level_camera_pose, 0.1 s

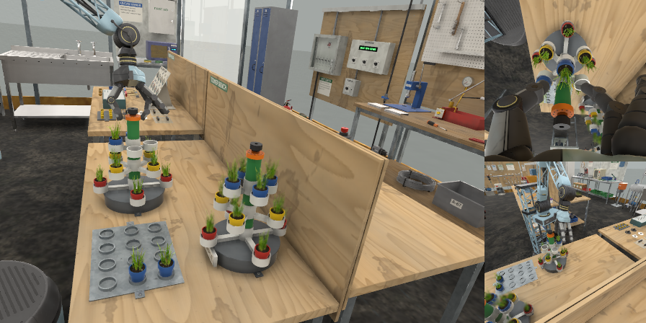R -384 325 1173, 11 96 -24, 91 0 42, 59, tips 0 -42 176, 30 124 157, 0 41 178, -30 124 157. Camera 1408, 4 37 93, 99 -10 0
R404581543511596476591500542059t500500500i500500500m500500500r500500500

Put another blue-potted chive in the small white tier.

R407569537511596475592500539060m500501500r500501499
